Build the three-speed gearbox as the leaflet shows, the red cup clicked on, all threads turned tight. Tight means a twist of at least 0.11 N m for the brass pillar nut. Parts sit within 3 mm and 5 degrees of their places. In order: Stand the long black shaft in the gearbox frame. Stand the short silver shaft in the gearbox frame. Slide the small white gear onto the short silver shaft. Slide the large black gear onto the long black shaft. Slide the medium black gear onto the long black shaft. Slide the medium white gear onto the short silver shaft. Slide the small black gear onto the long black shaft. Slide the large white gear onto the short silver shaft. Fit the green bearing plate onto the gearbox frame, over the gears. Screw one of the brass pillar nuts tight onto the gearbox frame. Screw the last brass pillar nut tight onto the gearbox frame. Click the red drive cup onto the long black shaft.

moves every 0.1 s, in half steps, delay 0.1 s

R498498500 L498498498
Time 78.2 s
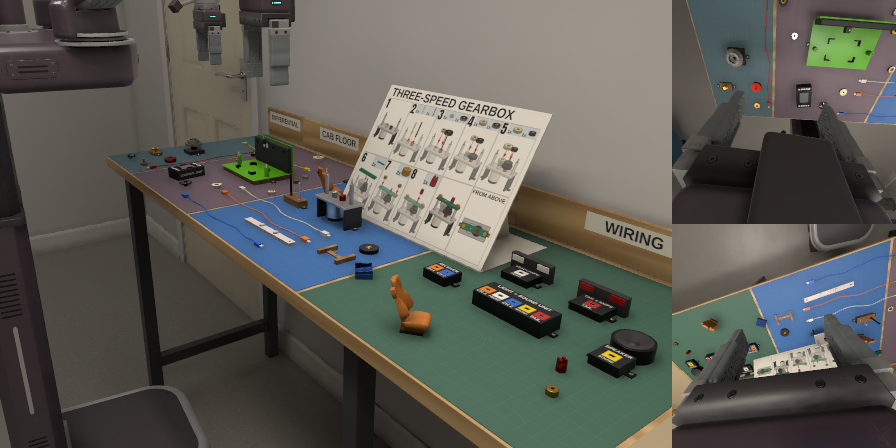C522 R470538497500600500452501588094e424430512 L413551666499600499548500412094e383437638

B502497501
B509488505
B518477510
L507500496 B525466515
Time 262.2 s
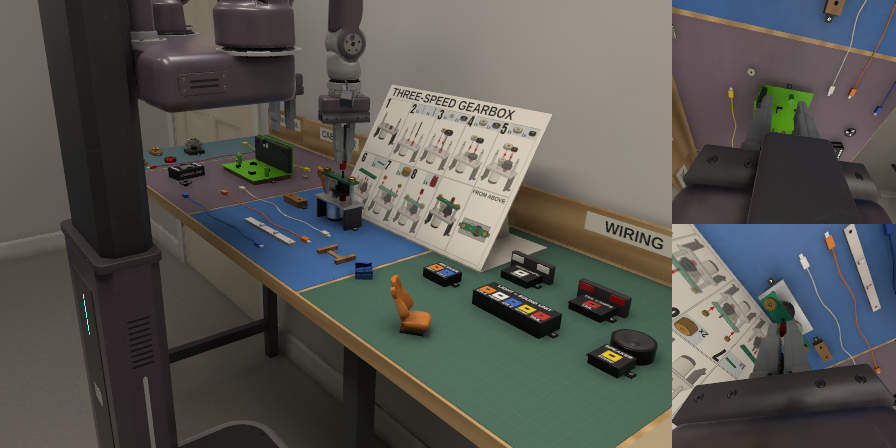C522 R502586550500600500403500478009e498460542 L465585617500600500419500442030e458458611

R498508498
R497510496
R499512496
hold
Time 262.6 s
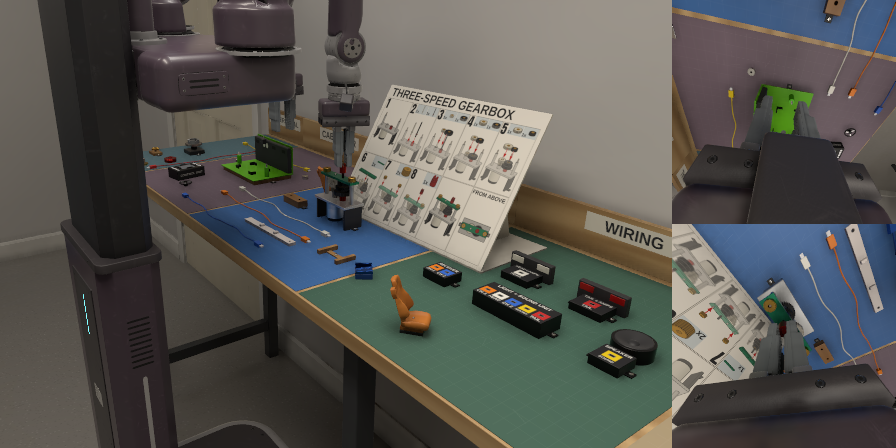C522 R502588550500600500403500478009e498462542 L465585617500600500419500442030e458458611

R500498498
hold
hold
hold
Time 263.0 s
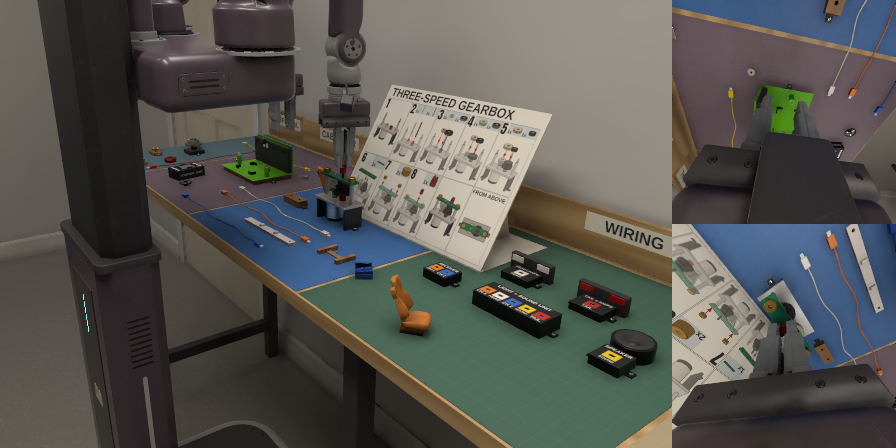C522 R502588550500600500402500478009e498462542 L465585617500600500419500442030e458458611

hold
hold
R499504496
R499508496
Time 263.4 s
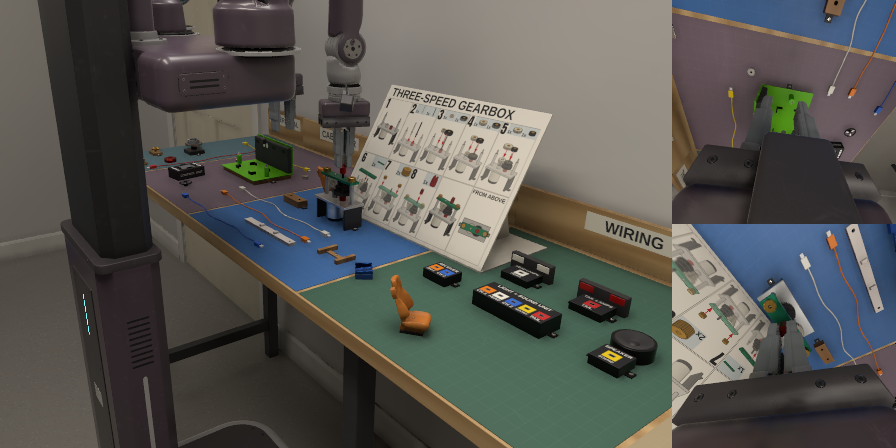C522 R502588550500600500403500478009e498462542 L465585617500600500419500442030e458458610

R497512496
R497516496
R499520496
R499524494
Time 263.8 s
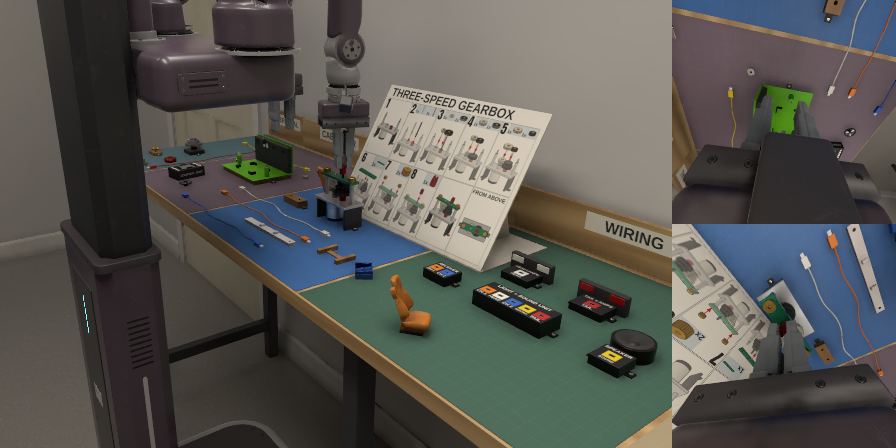C522 R502588550500600501402500478009e497462542 L465585617500600500419500442030e458458611

R497524495
R497524495
hold
hold
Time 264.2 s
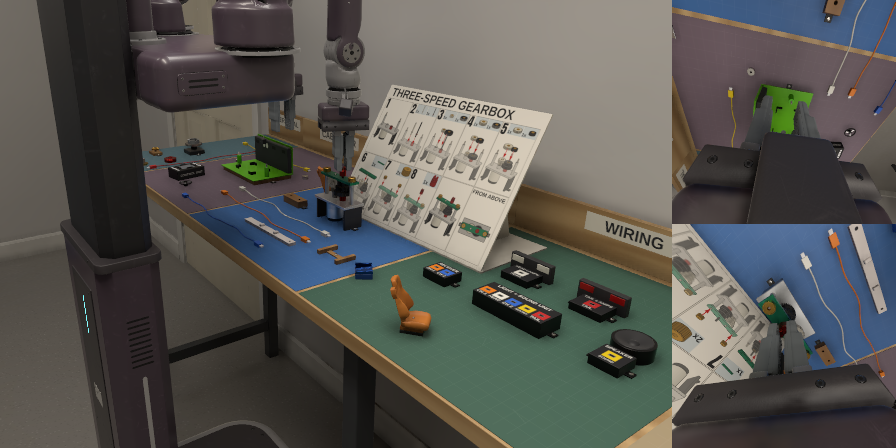C522 R502590550501600501402501478009e497464542 L465585617500600500419500442030e458458611

hold
R499512494
R499504496
R499498496
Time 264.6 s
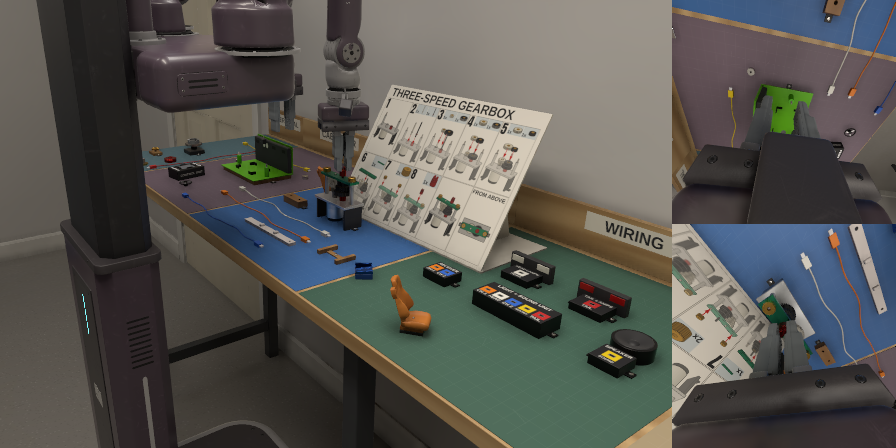C522 R502590550500600501402501478009e497464541 L465585617500600500419500442030e458458611

R497494496
R497492496
hold
hold
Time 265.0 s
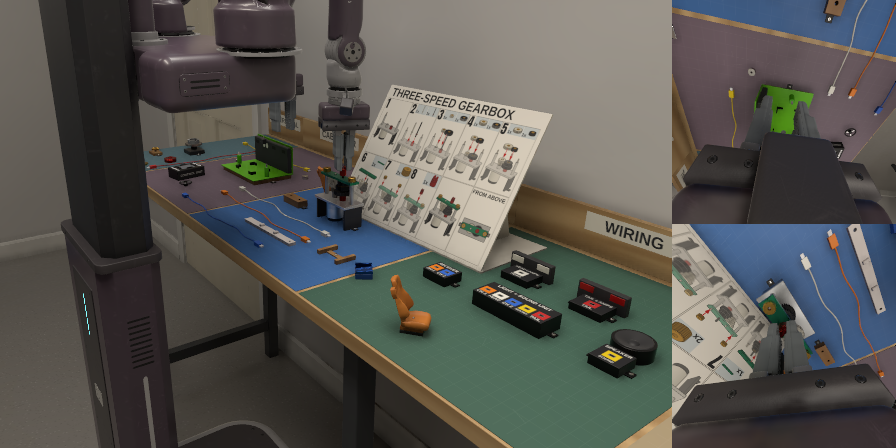C522 R502589550500600500403500478009e497463542 L465585617500600500419500442030e458458610

R497498496
R497502496500500500510
R497502496500500500509
hold
hold
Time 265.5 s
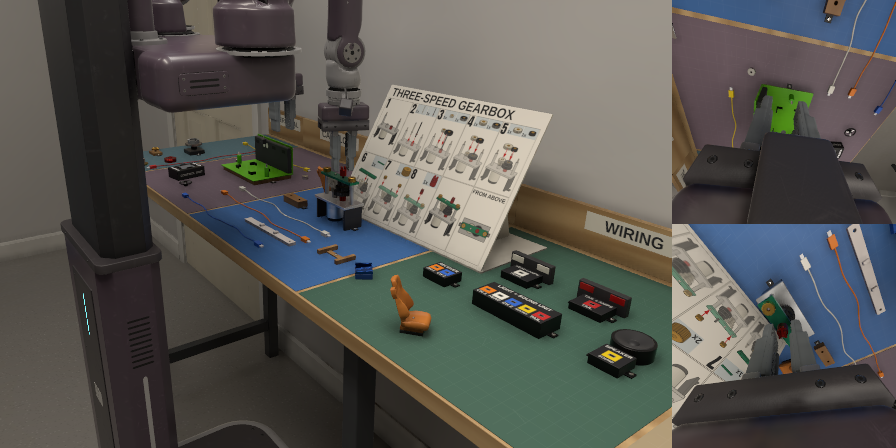C522 R502590550500600500403500478019e497463542 L465585617500600500419500442030e458458610

R500496498500500500505
R502472498
R503448493500500500514
R511436475
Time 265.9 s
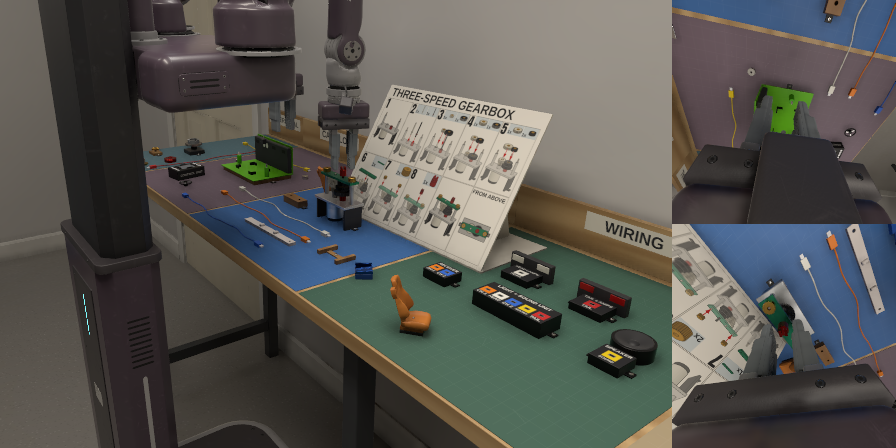C522 R502587550500600500403500478023e498461542 L465585617500600500419500442030e458458611

R521436455500500500516
R537454433
R548474414500500500516
R552482405
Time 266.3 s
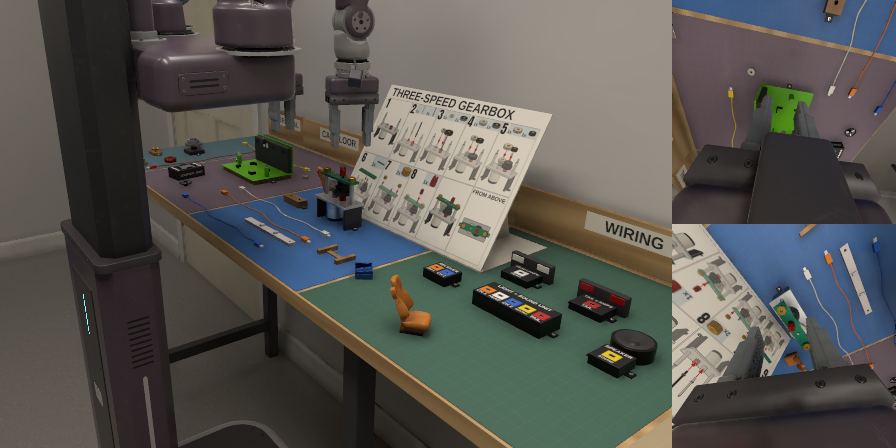C522 R507575542500600500403500478053e501449534 L465585617500600500419500442030e458458611

R551486403500500498511
R549488404
R546490409
R541492422
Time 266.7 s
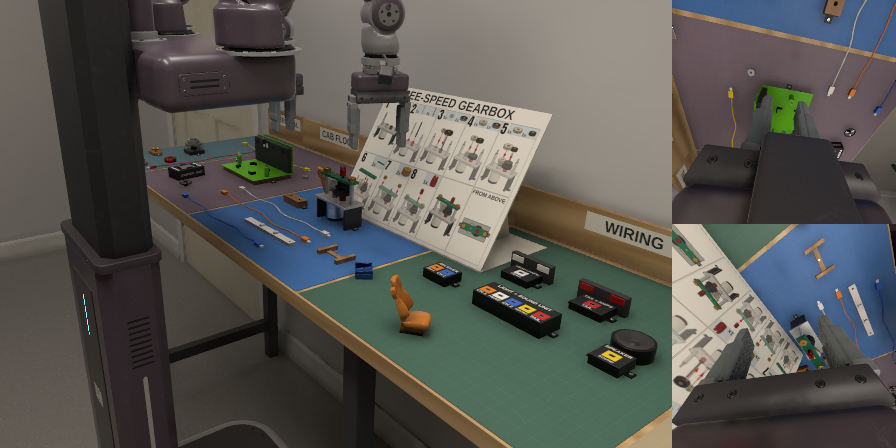C522 R519571523500600501403500477080e510445516 L465585617500600500419500442030e458458611

R528496439
R513500465
hold
hold
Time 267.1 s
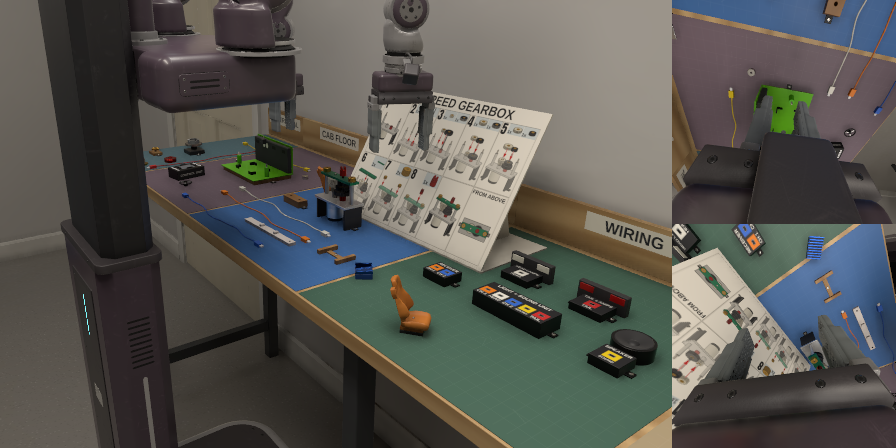C522 R527569510500600501403501478080e516443506 L465585617500600500419500442030e458458611

hold
hold
hold
hold
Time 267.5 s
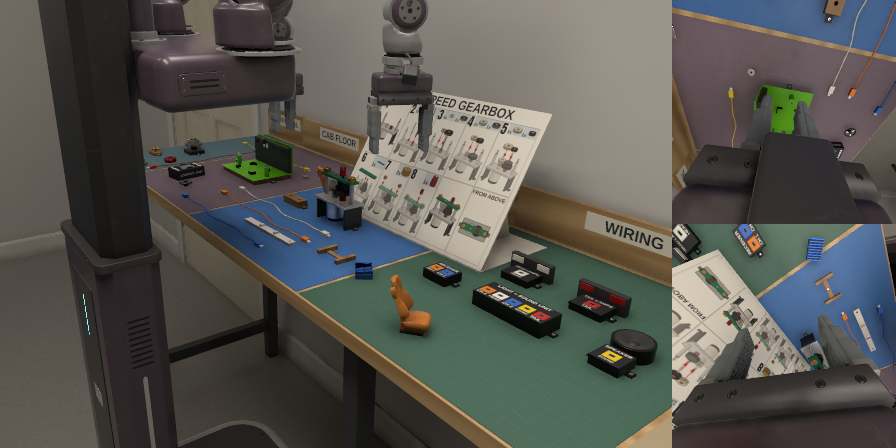C522 R526570510501600500403501478080e517444507 L465585617500600500419500442030e458458611

hold
hold
hold
hold
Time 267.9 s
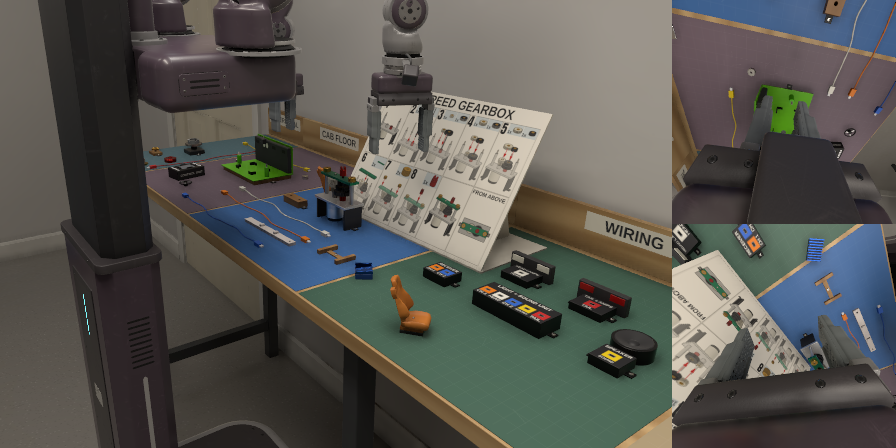C522 R526570510501600500403501478080e517444507 L465585617500600500419500442030e458458611

hold
hold
hold
hold
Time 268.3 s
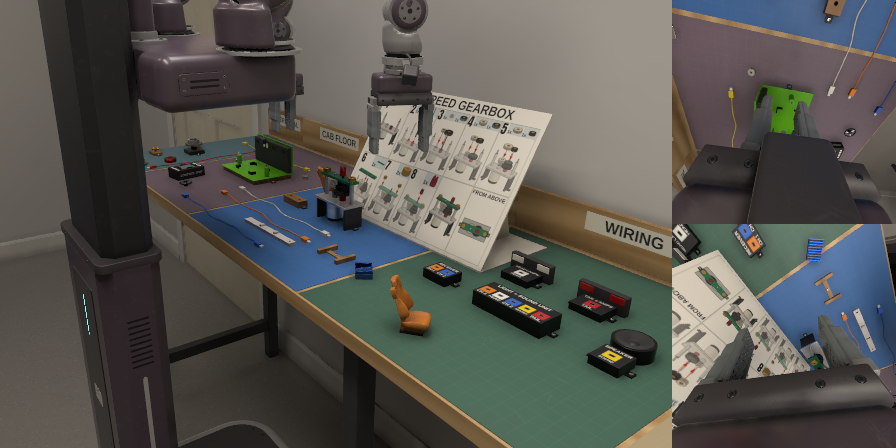C522 R526570510501600500403501478080e517444507 L465585617500600500419500442030e458458611

done
